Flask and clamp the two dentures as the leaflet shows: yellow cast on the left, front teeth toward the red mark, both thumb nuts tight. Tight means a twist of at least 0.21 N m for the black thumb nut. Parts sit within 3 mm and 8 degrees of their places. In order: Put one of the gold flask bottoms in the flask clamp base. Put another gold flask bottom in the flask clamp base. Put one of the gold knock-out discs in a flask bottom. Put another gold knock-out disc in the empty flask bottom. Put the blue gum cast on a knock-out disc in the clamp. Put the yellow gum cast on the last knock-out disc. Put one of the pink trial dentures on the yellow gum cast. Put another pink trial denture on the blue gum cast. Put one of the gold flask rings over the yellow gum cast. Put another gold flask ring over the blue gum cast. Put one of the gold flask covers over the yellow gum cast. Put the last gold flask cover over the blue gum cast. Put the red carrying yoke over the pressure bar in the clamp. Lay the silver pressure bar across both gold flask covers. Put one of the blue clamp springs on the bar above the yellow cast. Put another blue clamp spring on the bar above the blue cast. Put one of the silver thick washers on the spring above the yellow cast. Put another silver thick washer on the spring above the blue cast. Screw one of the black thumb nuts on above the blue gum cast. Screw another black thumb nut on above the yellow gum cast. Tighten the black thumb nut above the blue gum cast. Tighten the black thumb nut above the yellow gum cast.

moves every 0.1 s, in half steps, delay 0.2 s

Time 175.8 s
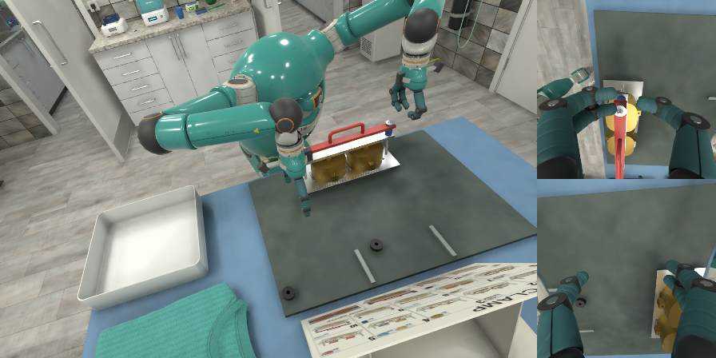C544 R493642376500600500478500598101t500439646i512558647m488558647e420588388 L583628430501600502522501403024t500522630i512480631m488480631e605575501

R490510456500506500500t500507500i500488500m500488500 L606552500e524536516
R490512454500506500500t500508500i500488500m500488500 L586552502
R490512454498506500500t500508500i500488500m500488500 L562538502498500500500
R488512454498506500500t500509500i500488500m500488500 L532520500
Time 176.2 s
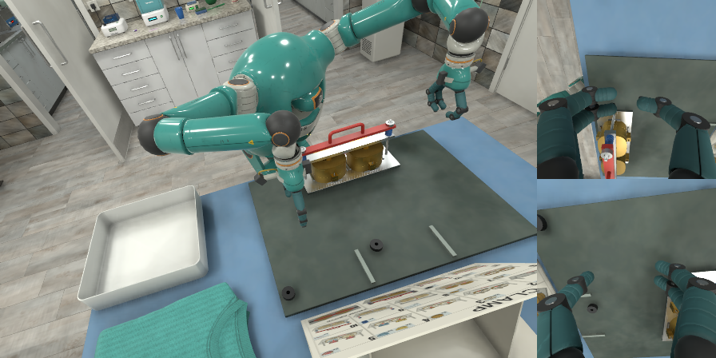C544 R491644367500600501482499598079t500447646i512544647m488544647e420589388 L607636430499600501523501403024t500522630i512480631m488480631e610582504

R488510454500506500500t500509500i500489500m500489500 L510506500
R490510454500506500500t500509500i500495500m500495500
R492512454500506500500t500511500i500496500m500496500
R490512454500506500500t500512500e510498496
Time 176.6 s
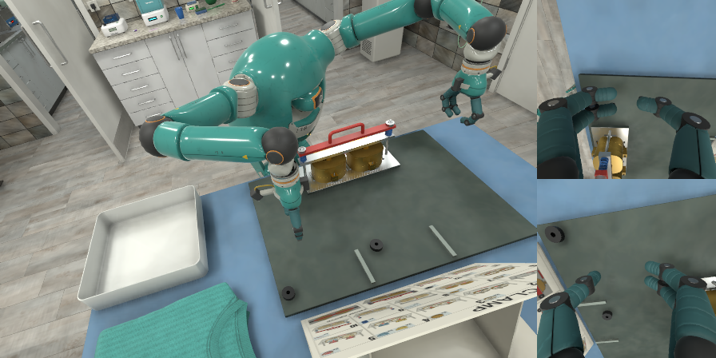C544 R489646358500600501486499599058t500456646i512532647m488532647e420590388 L613640430499600500522500403024t500522630i512480631m488480631e611583504

R490512454498506500500t500502499i500497499m500496499
R490510454498506500500t500506498i500493498m500493498 L500500500
R488512454500506500500t500503500i500499500m500499500
R490510454500506500500t500510498i500495499m500496499
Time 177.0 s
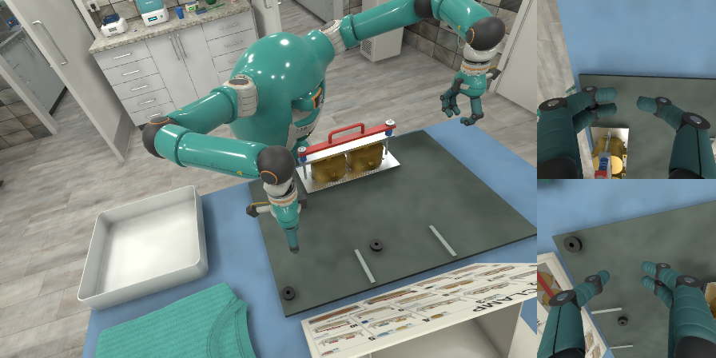C544 R487649348500600501491499600043t500468646i512528647m488528647e422590386 L613640430499600500522500403024t500522630i512480631m488480631e611583504

R490510454498506502500t500501501i500503501m500503501
R490512454498506502500t500500501
R490512454500506500500
R490510456
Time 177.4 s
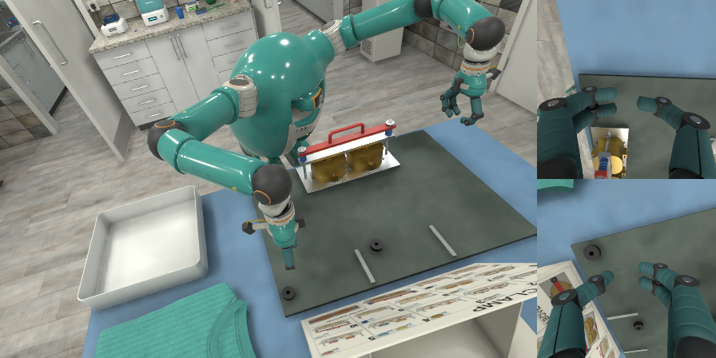C544 R484651338500600501495499600033t500474644i512524646m488524646e426592384 L613640430499600500522500403024t500522630i512480631m488480631e611583504

R490510458498504500500
R492510464498506500500
R494510470
R496510480500502500500
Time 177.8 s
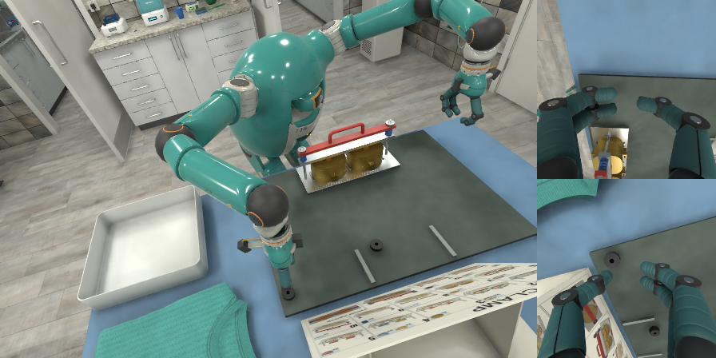C544 R481654328500600500499500600038t500472646i512527646m488527646e431594382 L613640430499600500522500403024t500522630i512480631m488480631e611583504

R498510488
R498510490500502500500
R498508490
R498506494
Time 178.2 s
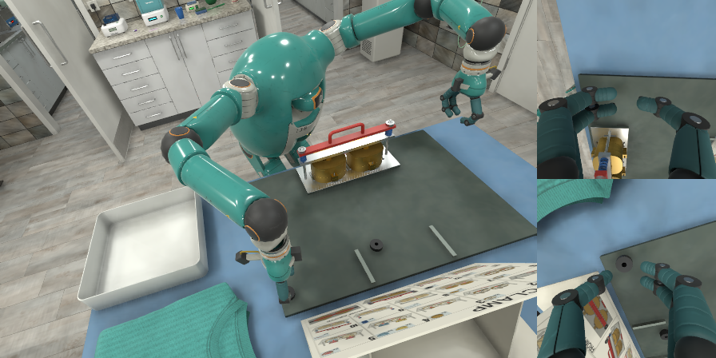C544 R481656324500600501501499600038t500472646i512527646m488527646e433595381 L613640430499600500522500403024t500522630i512480631m488480631e611583504

hold
hold
hold
hold
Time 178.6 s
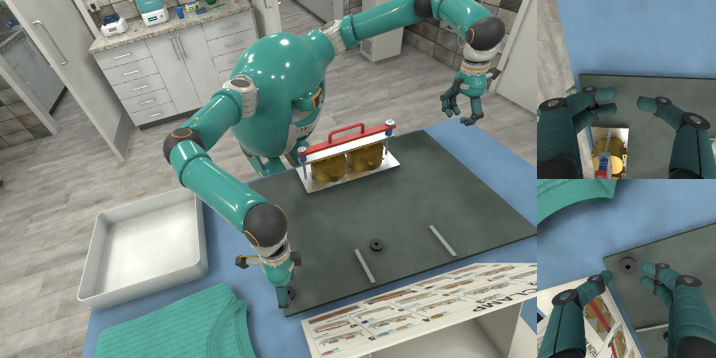C544 R480657323500600501502499600038t500472646i512527646m488527646e434596381 L613640430499600500522500403024t500522630i512480631m488480631e611583504

Lt500502502i500498502m500498502
Lt500512511i500487511m500486511
Lt500530517i500467517m500467517
Lt500543514i500458514m500458514
Lt500538505i500464505m500464505
Lt500525499
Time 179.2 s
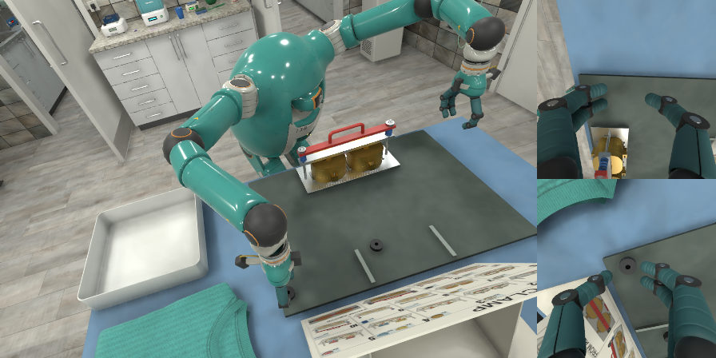C544 R480657323500600501502499600038t500472646i512527646m488527646e434596381 L613640430499600500522500403066t500541645i512459646m488459646e611583504

Lt500512498i500487498m500487498
hold
hold
R500520500
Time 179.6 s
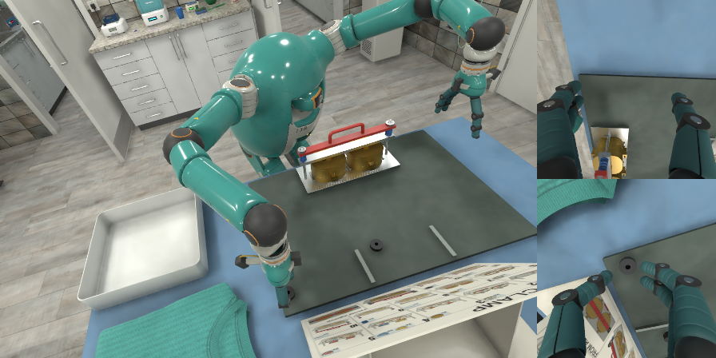C544 R480657323500600501502499600038t500472646i512527646m488527646e434596381 L613640430499600500522500403126t500574646i512428647m488428647e611583504

R500540502
R500540502
R502528500498502500500
R502514500
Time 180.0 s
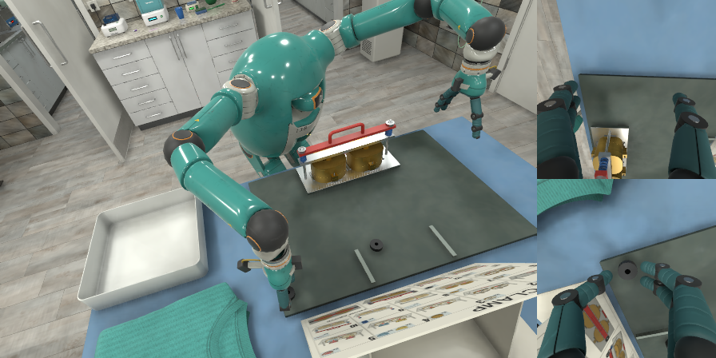C544 R480662323500600501502499600038t500472646i512527646m488527646e433597380 L613640430499600500522500403126t500575646i512426647m488426647e611583504

R500504500500500500500
hold
Rt500505500i500496500m500496500
Rt500506500i500495500m500495500
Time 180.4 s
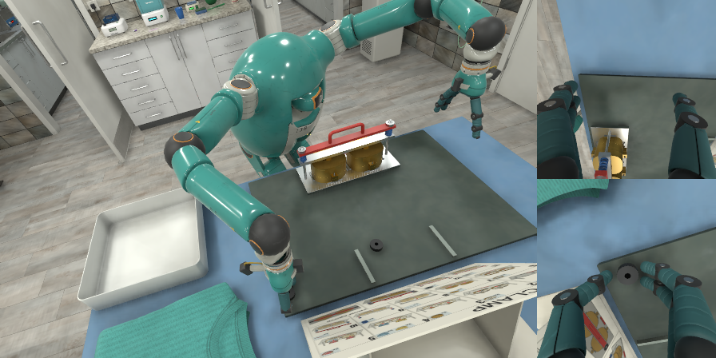C544 R480665323499600500502500600038t500472646i512527646m488527646e433598380 L613640430499600500522500403126t500575646i512426647m488426647e611583504

Rt500506500
Rt500506500i500495500m500495500
Rt500506500i500495500m500495500
Rt500506499i500495500m500495500
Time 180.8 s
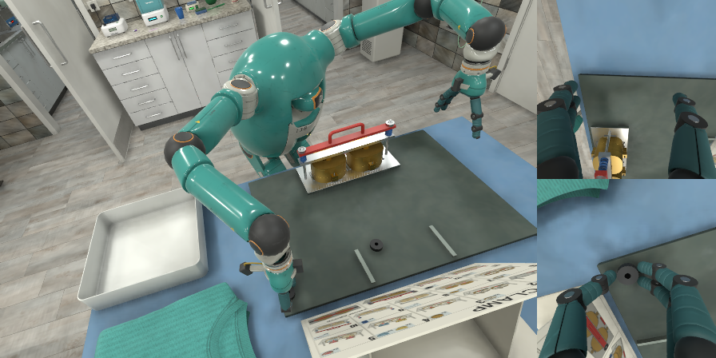C544 R480665323500600500502500600028t500478646i512523646m488523646e433598380 L613640430499600500522500403126t500575646i512426647m488426647e611583504

Rt500506498i500496499m500496499
Rt500519492i500487495m500487495
Rt500530484i500478490m500478490
Rt500532482i500475489m500475489
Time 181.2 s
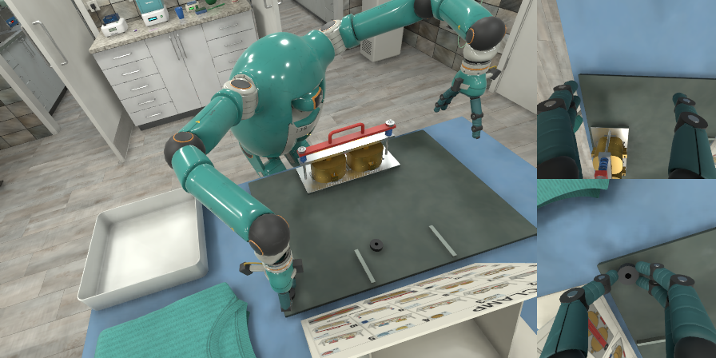C544 R480665323500600500502500600023t500481646i512520647m488520647e433598380 L613640430499600500522500403126t500575646i512426647m488426647e611583504

Rt500532482i500475489m500474489
Rt500531483
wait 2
R504480506e498488504 Lt500492500i500509500m500509500
R510460518e492478508 Lt500488500i500512500m500512500
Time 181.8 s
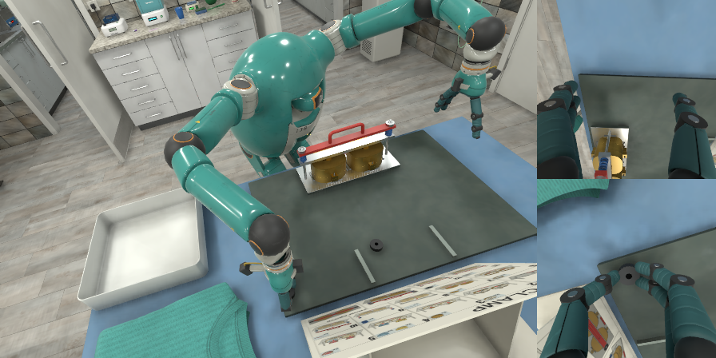C544 R480665323500600500502500600019t500483645i512519646m488519646e433598380 L613640430499600500522500403126t500575646i512426647m488426647e611583504

R530456550e486474510 Lt500490499i500511499m500511499
R550466584 Lt500492499i500510499m500510499
R562470600 Lt500494500i500504500m500504500
R562470602 Lt500494500i500505500m500505500
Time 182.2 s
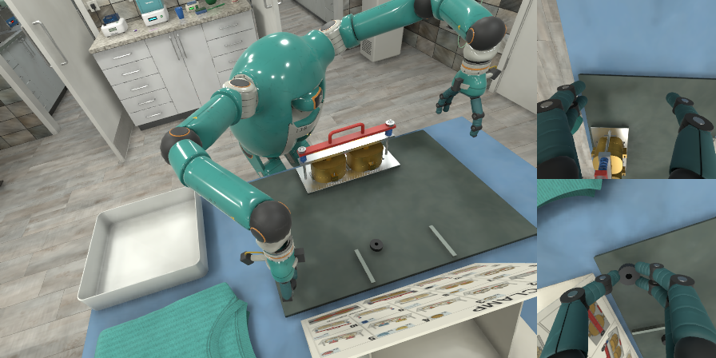C544 R483659328500600500502500600019t500483645i512519646m488519646e432595382 L613640430499600500522500403110t500564646i512437647m488437647e611583504

R562470604 Lt500499500i500502500m500502500
R562472602 Lt500499501i500508501m500508501
R562472602 Lt500499499i500502500m500503500
R562470604e536484494 Lt500497499i500501500
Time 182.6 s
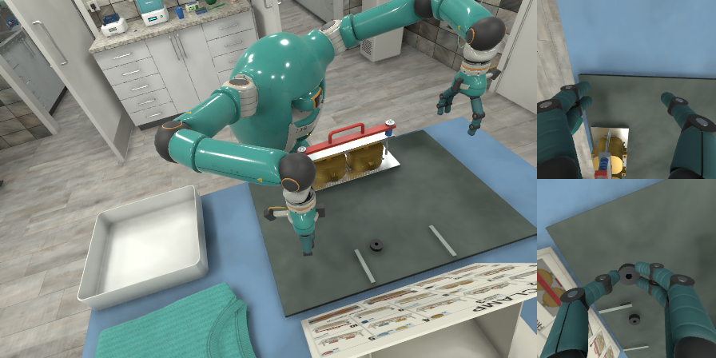C544 R497652349500600500502501600019t500483645i512519646m488519646e430592383 L613640430499600500522500403098t500558646i512444646m488443647e611584504

R562470604e544480494 Lt500495500i500504500m500503500
R562472602e550480494 Lt500498500i500499500m500499500
R562472602 Li500499500
R560472598
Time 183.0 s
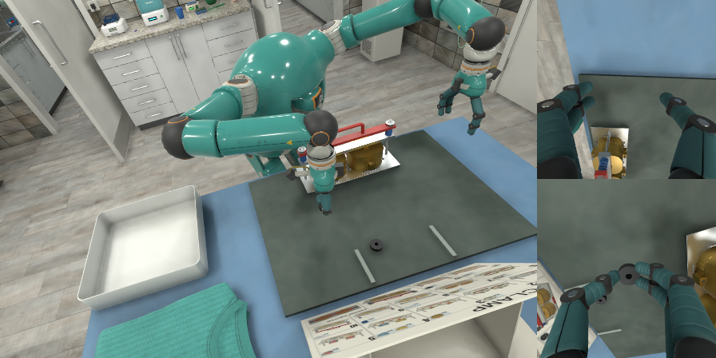C544 R511646371499600500502500600019t500483645i512519646m488519646e437589382 L613640430499600500522500403092t500556645i512447647m488447647e611583504

R548478580
R534484556
R518490530
hold
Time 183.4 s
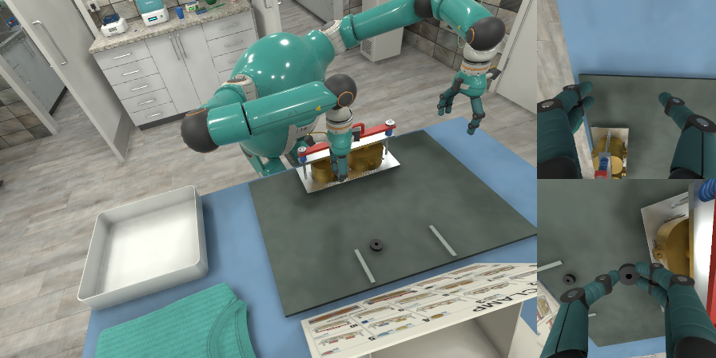C544 R523640391499600500502500600019t500483645i512519646m488519646e450585380 L613640430499600500522500403091t500555646i512446647m488446647e611584504

hold
hold
B500500497
B500501489
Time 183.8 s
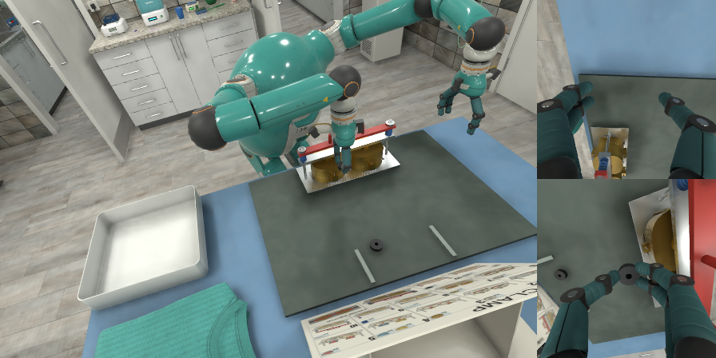C544 R526639395500600500502500600019t500483645i512519646m488519646e453585380 L613640430499600500522500403092t500555646i512446647m488446647e611584504

B501503477
B501504464
B502505452
B502506443
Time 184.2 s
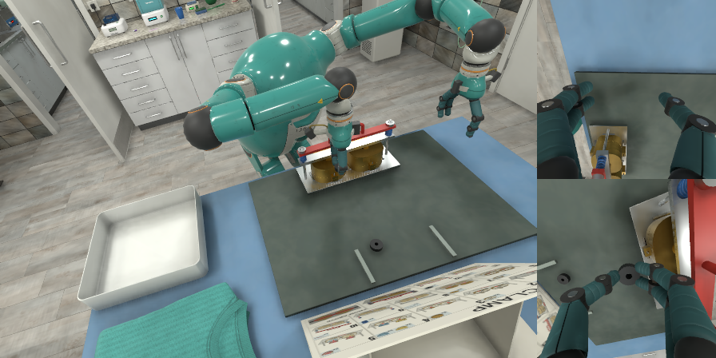C544 R522639394500600500505500600019t500483645i512519646m488519646e449585382 L611640426499600500519500402092t500555646i512446647m488446647e611584501

B502507435
B502508428
B502508425
B503509422
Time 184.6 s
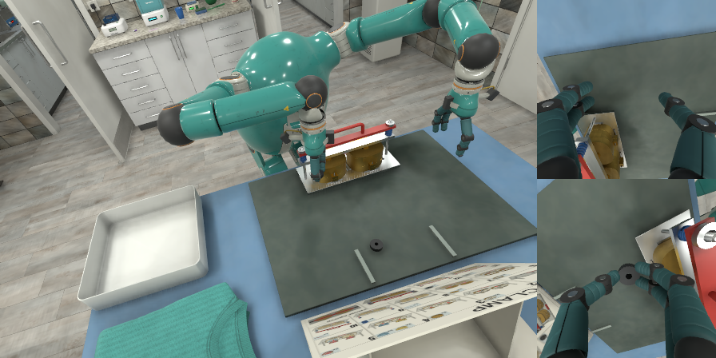C544 R505639390500600500522500598019t500483645i512519646m488519646e430585391 L598640408499600500503500400092t500555646i512446647m488446647e610584481

B503509422
B503508425
B502507429
B502507437
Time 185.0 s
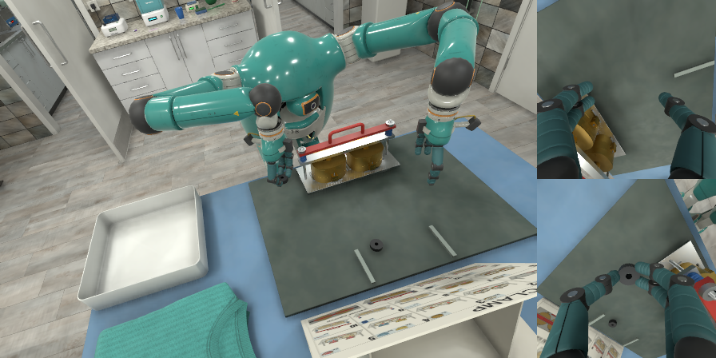C544 R480639391500600500543500590019t500483645i512519646m488519646e408585408 L575640387499600500480500402092t500555646i512446647m488446647e603584455

B502506445
B502505455
B501504466
B500502477
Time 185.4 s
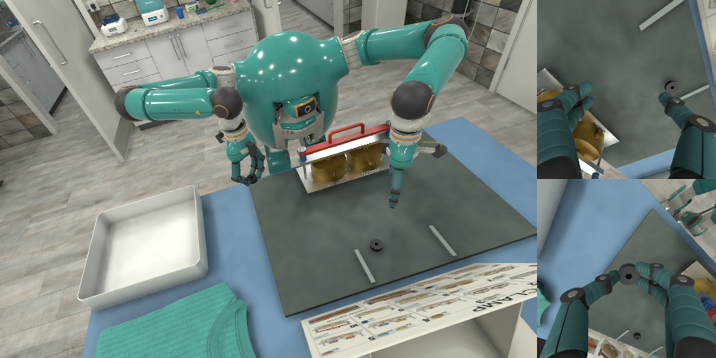C544 R460639395500600500560500580019t500483645i512519646m488519646e392585426 L552640373500600500462500408092t500555646i512446647m488446647e593584434

hold
Rt500530484i500474488m500474488
hold
hold
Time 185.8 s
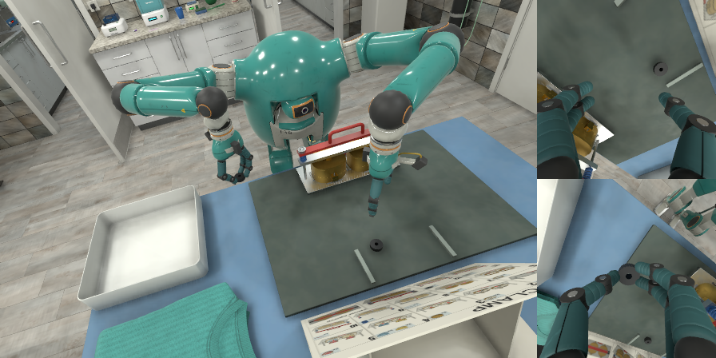C544 R452639398500600500566500575019t500483645i512519646m488519646e387585434 L542640369500600500455500411092t500555646i512446647m488446647e588584427

hold
hold
R514488506500484500500 L498506490500498500500t500493500i500507500m500507500
R534476512500464500500 L496512482500496500500t500488500i500512500m500511500
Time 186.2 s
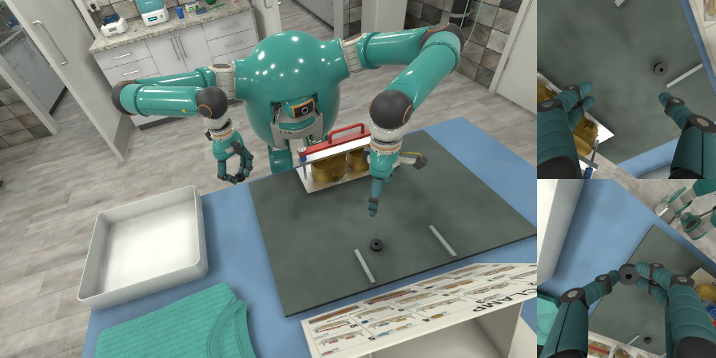C544 R453639398500600500565500576019t500483645i512519646m488519646e387585433 L543640369499600500455500411092t500555646i512446647m488446647e588584428

R554462516500442500500 L496516478500494500500i500512500m500511500
R568452522500424500500 L496516476500494500500t500493500i500512500m500511500
R578448526500416500500e558476470 L496518474500494500500t500496500i500512500m500512500
R580454528500412500500 L494518472500494500500t500496500i500512500m500512500
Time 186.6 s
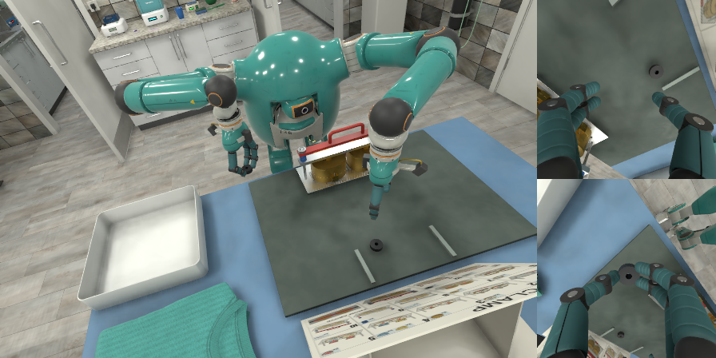C544 R461633401500600501538499592019t500483645i512519646m488519646e391583430 L542643366499600500458500409070t500544646i512457647m488457647e586585426

R580464528498412500500 L492520468500492500500t500494500i500510500m500511500
R580478526498412500500 L492524464500492500500t500489500i500505500m500505500
R582490526500412500500e574498470 L492526464500492498500t500495500i500501500m500501500
R582500526500412500500e574500474 L492524464498490498500t500495499i500505499m500505499
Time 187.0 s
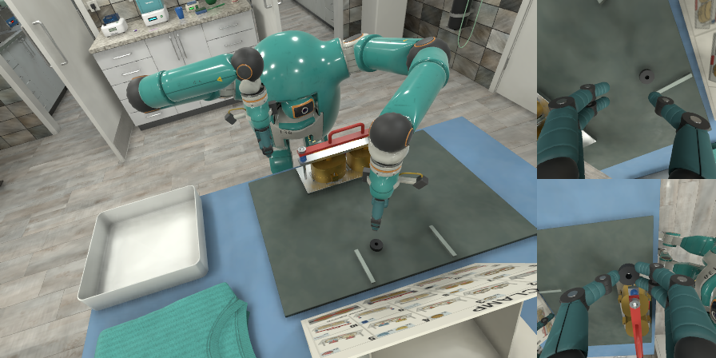C544 R480624407500600500467500594019t500483645i512519646m488519646e409580421 L540647358499600501463501407049t500537646i512471647m488470647e578590422

R576506526500416498500e566506478 L494520470498492500500t500497500i500502500m500502500
R568510522500424498500 L496518478t500495499i500504499m500504499
R546514514500448498500 L496514486500496500500t500488497i500508498m500508498
R526516508500472500500 L496514488t500498500i500501500m500501500
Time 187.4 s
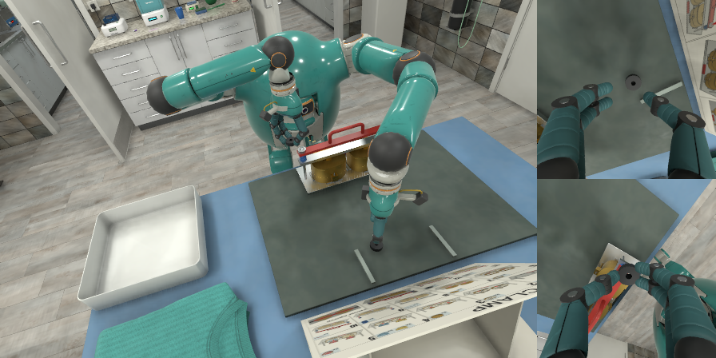C544 R495624411501600500422500563019t500483645i512519646m488519646e420580417 L539652352500600501468501405042t500532645i512473646m488473647e571593419

R508510504 L498514490i500497501m500498501
R502504502498498498500 L498512492498498500500
hold
R500500500500500500500 L500502498
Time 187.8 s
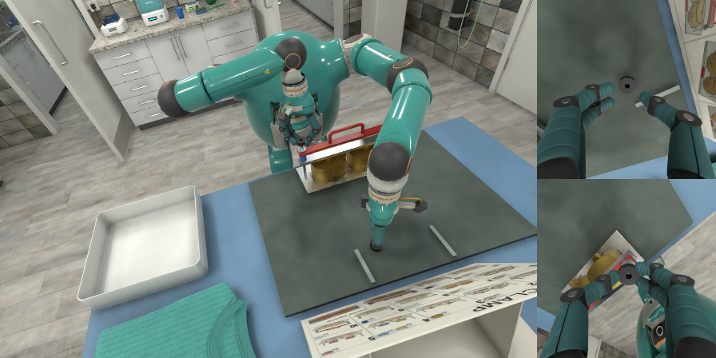C544 R500627413501600500412501547019t500483645i512519646m488519646e427583415 L538655350500600501470501405037t500528645i512474647m488474647e567596418

hold
hold
hold
R498508500502500502500 L500522500502500500500
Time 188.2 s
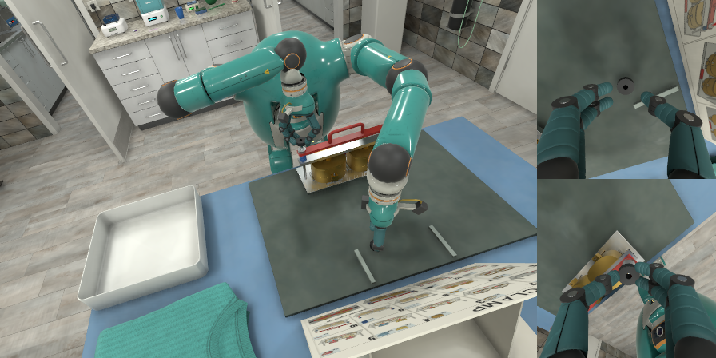C544 R500627413501600500412501547019t500483645i512519646m488519646e427583415 L538655349500600500471500404039t500529645i512473647m488473647e567597418

R498514498504500502500 L500544498
R500518498 L500546498
R500514498 L500532498
R500508502 L500516500
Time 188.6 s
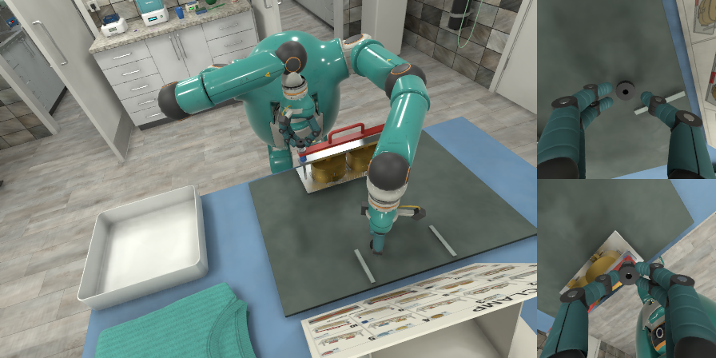C544 R500629413500600502412499547019t500483645i512519646m488519646e427584414 L538661349500600501471501404039t500529645i512473647m488473647e567599417

hold
hold
Lt500496500i500504500m500505500
Li500505500
Lt500495500i500505500m500506500
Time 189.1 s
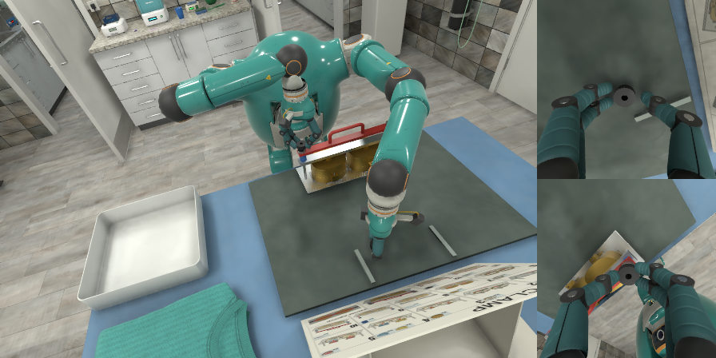C544 R500630413500600502412499547019t500482645i512519646m488519646e427585414 L538664349500600501471501404039t500529645i512473647m488473647e567601417

Lt500496500i500505500m500506500
Lt500496500i500505500m500506500
Lt500496500i500505500m500506500
Lt500501500i500505500m500501500
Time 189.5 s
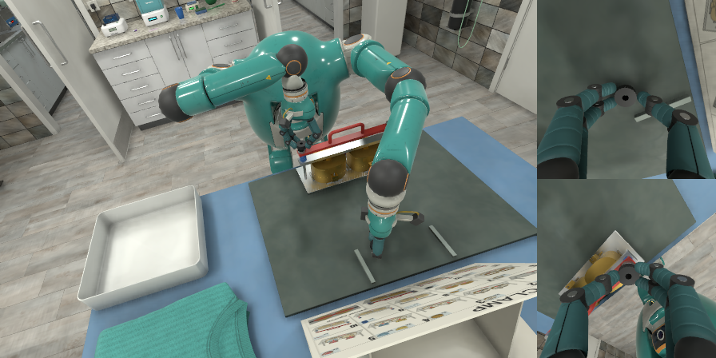C544 R500630413500600502412499547019t500482645i512519646m488519646e427585414 L538664349500600501471501404027t500523645i512479647m488480647e567601417

Lt500495498i500504498m500505498
Lt500482493i500513495m500515494
Lt500470486i500520491m500523490
Lt500476490i500517494m500518493
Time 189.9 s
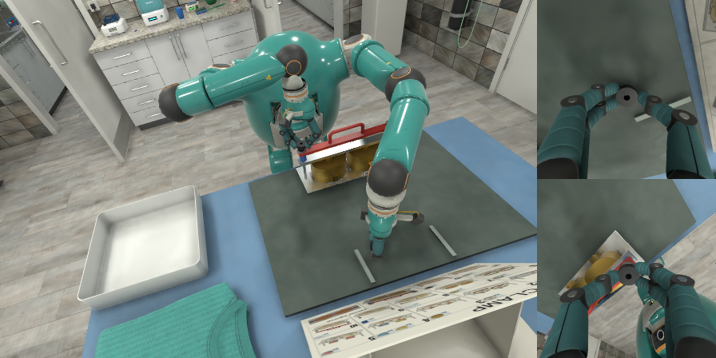C544 R500630413500600502412499547019t500482645i512519646m488519646e427585414 L538664349500600501471501404023t500522645i512482646m488483647e567601417

Li500517493
hold
hold
L502478506500496500500
L504458516500488500500
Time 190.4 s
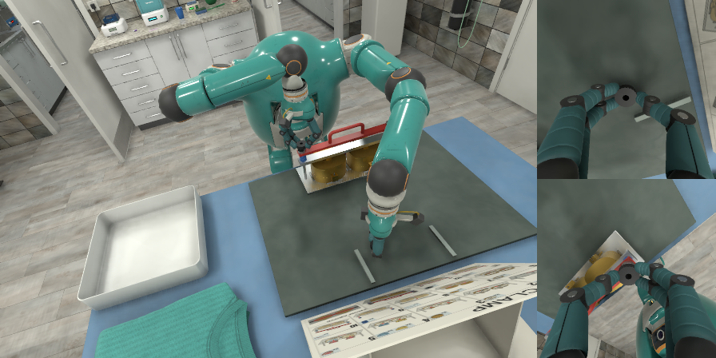C544 R500630413500600502412499547019t500482645i512519646m488519646e427585414 L538664349500600501471501404020t500520645i512482646m488483646e567601417

L514450540500468500500
L522458564502450500500
L530456584502436500500t500477490i500519493m500520492
Re500502498 L534450600502424500500t500474487i500521491m500522490e594436558
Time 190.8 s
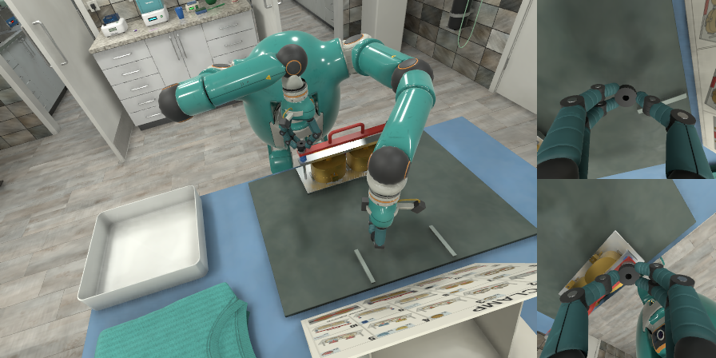C544 R500630413500600502412499547019t500482645i512519646m488519646e427585414 L539657353500600501481501402020t500520645i512482646m488483646e573596419

L538444610502418500500t500471485i500524490m500524489
L538444610502416500500t500469484i500525489m500525488
L538448612504414500500t500470484
L538444610504414500500
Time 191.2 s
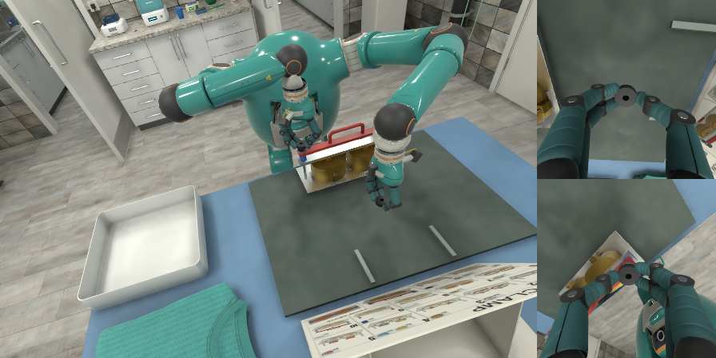C544 R500630413500600502412499547019t500482645i512519646m488519646e427585414 L548645376500600500541500409020t500520644i512482646m488483646e598580434

L538444610502416500500
L538444610502416498500e556468588
L538444610504416498500
L538444610504416500500
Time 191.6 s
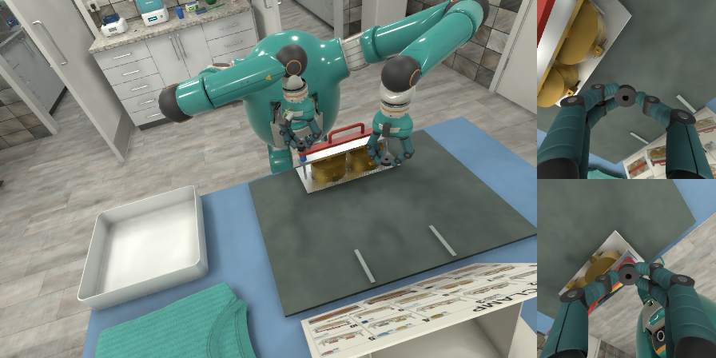C544 R500630413500600502412499547019t500482645i512519646m488519646e427585414 L556634400500600500587500450020t500519644i512482646m488483646e612573452

L538450608502418500500
L534460602502422500500
L524486574502442500500
L512518536502472500500
